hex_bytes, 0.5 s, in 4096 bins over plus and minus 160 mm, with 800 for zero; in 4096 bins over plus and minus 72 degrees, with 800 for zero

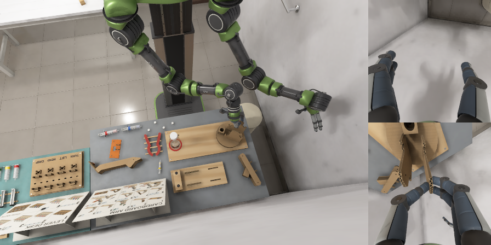R 294 1091 434, 41 91 -1, 28 -11 95, 0, tips 0 -7 144, 12 10 146, -12 9 146. L 704 1105 456, 40 88 -27, -11 33 94, 126, tips 0 75 145, 12 -74 147, -12 -74 147. Base. Camera 2096, -1 93 37, 100 1 0

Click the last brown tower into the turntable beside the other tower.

8177F183A7F48037FEFFF800800800800800800800800800800800800800800800000800800800800800800800800800800800800
